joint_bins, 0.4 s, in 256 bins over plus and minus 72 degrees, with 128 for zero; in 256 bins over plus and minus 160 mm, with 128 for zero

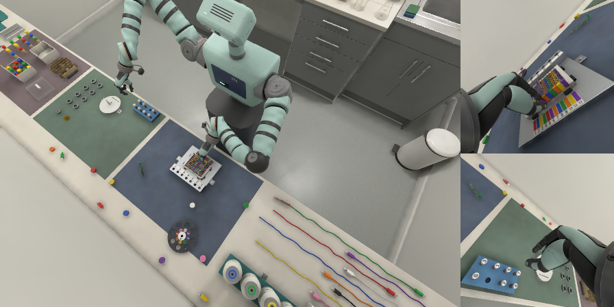R joints 26 134 -27 132 95 -44 78, 398 -404 202, 0 0 -100, 96 -29 0, 8, tips 12 24 105, 13 53 105, 5 36 63. L joints 86 39 -97 130 66 -122 166, 419 59 36, 25 0 -97, -96 -10 -25, 0, tips 13 -32 104, 14 -44 106, 5 -37 56. Torso joints 239. Base. Camera 629 411 1012, -30 -24 -92, -59 81 -2

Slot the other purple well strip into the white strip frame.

128 128 128 128 128 128 128 25 128 128 128 128 128 128 128 128 128 130 133 136 122 139 149 106 0 128 128 128 128 128 128 128 128 128 128 128 128 128
